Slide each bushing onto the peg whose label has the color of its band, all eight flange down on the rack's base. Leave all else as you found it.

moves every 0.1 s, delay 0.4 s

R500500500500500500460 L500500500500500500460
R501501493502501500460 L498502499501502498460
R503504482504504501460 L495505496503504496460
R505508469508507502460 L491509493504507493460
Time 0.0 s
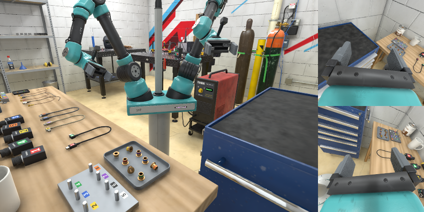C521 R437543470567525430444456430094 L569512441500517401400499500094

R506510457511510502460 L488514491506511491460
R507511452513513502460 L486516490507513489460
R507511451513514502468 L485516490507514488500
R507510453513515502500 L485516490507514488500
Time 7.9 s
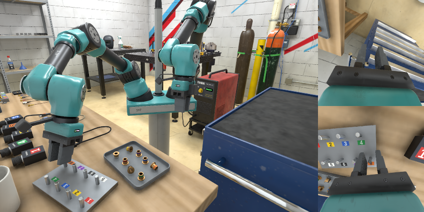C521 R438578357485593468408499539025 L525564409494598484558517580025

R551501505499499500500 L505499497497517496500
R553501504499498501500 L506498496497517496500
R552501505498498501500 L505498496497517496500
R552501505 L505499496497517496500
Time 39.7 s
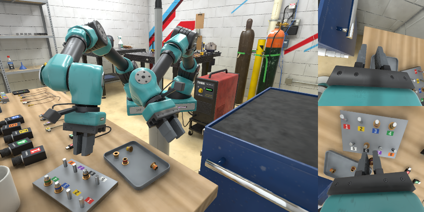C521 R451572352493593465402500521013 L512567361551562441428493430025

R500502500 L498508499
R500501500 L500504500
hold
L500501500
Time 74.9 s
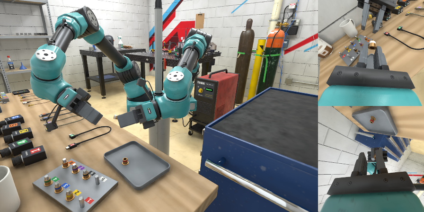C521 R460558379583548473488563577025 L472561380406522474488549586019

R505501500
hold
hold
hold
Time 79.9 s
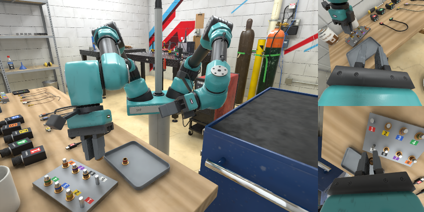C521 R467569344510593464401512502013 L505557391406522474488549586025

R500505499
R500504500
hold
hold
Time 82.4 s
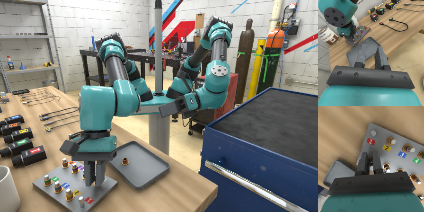C521 R467583339501592460400500496013 L505557391406522474488549586025

hold
R501493501
R502483502499500500500
R506477509497499501500
R512481520494497503500
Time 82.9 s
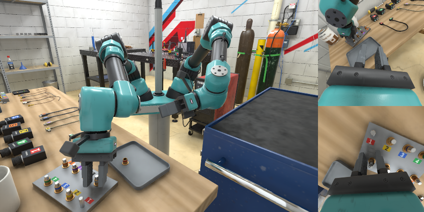C521 R467583339501592460400500496025 L505557391406522474488549586025

R517486530493495503500
R522494538493493500500
R525501542493492497500
R521509534496493496500
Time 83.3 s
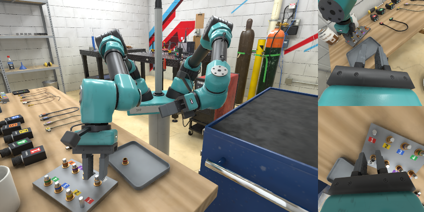C521 R469576342501590457400498495025 L505557391406522474488549586025

R514514523498496497500
R506514511500498498500
R502510504
R500506499
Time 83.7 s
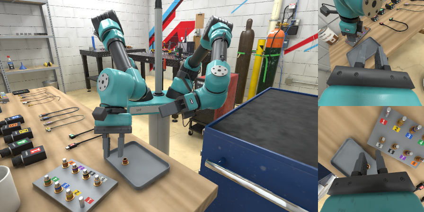C521 R479575358506585448401498486025 L505557391406522474488549586025

hold
hold
hold
R500505499
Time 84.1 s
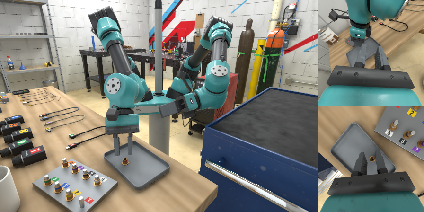C521 R481579362509585448401500483025 L505557391406522474488549586025

R501509499
R500511499
R500509500
R500507500
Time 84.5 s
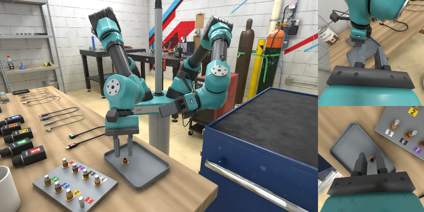C521 R481580362509585448401500483025 L505557391406522474488549586025

R500504500
hold
hold
R500500500500500500475
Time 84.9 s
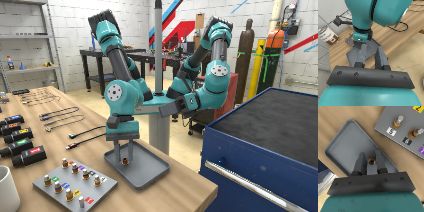C521 R481584362509585448401500483025 L505557391406522474488549586025

hold
hold
hold
hold
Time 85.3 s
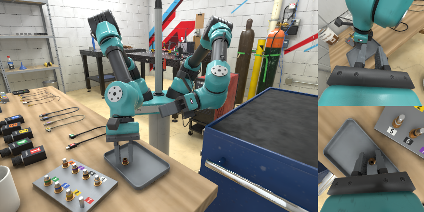C521 R481585362509585448401500483022 L505557391406522474488549586025

hold
R500491499
R498481496500501500500
R493474485500504500500
R487475473500507501500
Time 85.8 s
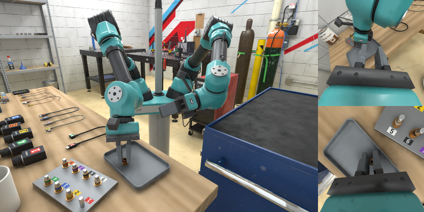C521 R481585362509585448401500483013 L505557391406522474488549586025

R484482463500508501500
R480490457500509500500
R479495454500509500500
R480495456499509501500
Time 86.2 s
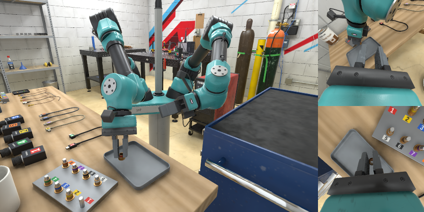C521 R478576355506585448401500488013 L505557391406522474488549586025

R483497463499508501500
R485498469500506500500
R487499472500505500500
R490503479500504501500
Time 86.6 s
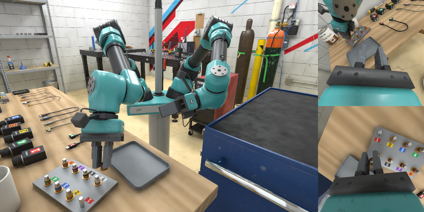C521 R470572336500585447400500501013 L505557391406522474488549586025

R494507486
R497508492499501500500
R499507497
R499504500
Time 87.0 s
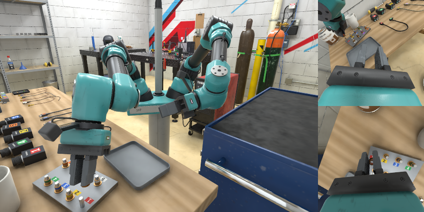C521 R465572325496585448400500508013 L505557391406522474488549586025

R500503500
hold
hold
hold
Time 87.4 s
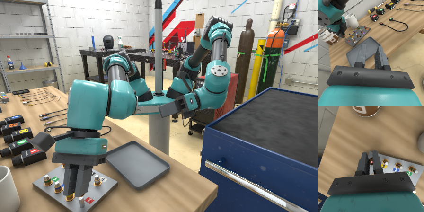C521 R464575323495585447400500509013 L505557391406522474488549586025

R501502499
R501505498
R500506498
R499504499
R500504500
